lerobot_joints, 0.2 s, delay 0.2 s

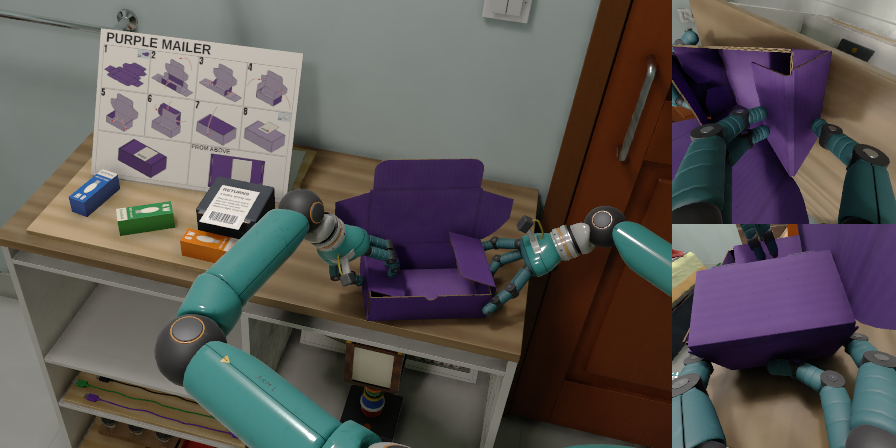R joints 103 44 -60 61 128 -60 27, 653 31 33, -2 85 -53, 100 -1 -6, 97, tips 0 -88 138, 12 62 148, -12 -9 129. L joints 96 79 -55 88 113 -62 -61, 635 222 57, 26 -57 -78, 5 82 -57, 47, tips 0 39 146, 12 -26 146, -12 -24 146. Torso joints 302. Base. Camera -350 329 995, 76 -2 -64, 0 -100 4
{"right_j1.pos": 103.0, "right_j2.pos": 44.0, "right_j3.pos": -59.8, "right_j4.pos": 61.4, "right_j5.pos": 127.9, "right_j6.pos": -60.2, "right_j7.pos": 26.6, "right_grip.pos": 77, "right_thumb_x.pos": 0.0, "right_thumb_y.pos": -88.1, "right_thumb_z.pos": 137.9, "right_index_x.pos": 11.5, "right_index_y.pos": 62.3, "right_index_z.pos": 147.9, "right_middle_x.pos": -11.5, "right_middle_y.pos": -9.4, "right_middle_z.pos": 128.6, "left_j1.pos": 96.3, "left_j2.pos": 79.3, "left_j3.pos": -55.5, "left_j4.pos": 88.0, "left_j5.pos": 113.1, "left_j6.pos": -61.9, "left_j7.pos": -60.9, "left_grip.pos": 37, "left_thumb_x.pos": 0.0, "left_thumb_y.pos": 38.9, "left_thumb_z.pos": 145.5, "left_index_x.pos": 11.5, "left_index_y.pos": -26.1, "left_index_z.pos": 146.5, "left_middle_x.pos": -11.5, "left_middle_y.pos": -23.6, "left_middle_z.pos": 146.2, "t1.pos": 302.2, "forward.pos": 0.0, "left.pos": 0.0, "turn_left.pos": 0.0}

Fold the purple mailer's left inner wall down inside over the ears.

{"right_j1.pos": 103.1, "right_j2.pos": 43.7, "right_j3.pos": -59.8, "right_j4.pos": 61.1, "right_j5.pos": 128.0, "right_j6.pos": -60.5, "right_j7.pos": 26.5, "right_grip.pos": 65, "right_thumb_x.pos": 0.0, "right_thumb_y.pos": -84.6, "right_thumb_z.pos": 140.0, "right_index_x.pos": 11.5, "right_index_y.pos": 46.4, "right_index_z.pos": 150.3, "right_middle_x.pos": -11.5, "right_middle_y.pos": -8.9, "right_middle_z.pos": 129.8, "left_j1.pos": 96.2, "left_j2.pos": 79.1, "left_j3.pos": -55.4, "left_j4.pos": 88.0, "left_j5.pos": 113.3, "left_j6.pos": -61.7, "left_j7.pos": -61.1, "left_grip.pos": 35, "left_thumb_x.pos": 0.0, "left_thumb_y.pos": 37.2, "left_thumb_z.pos": 145.5, "left_index_x.pos": 11.5, "left_index_y.pos": -25.6, "left_index_z.pos": 146.9, "left_middle_x.pos": -11.5, "left_middle_y.pos": -23.9, "left_middle_z.pos": 146.2, "t1.pos": 302.2, "forward.pos": 0.0, "left.pos": 0.0, "turn_left.pos": 0.0}
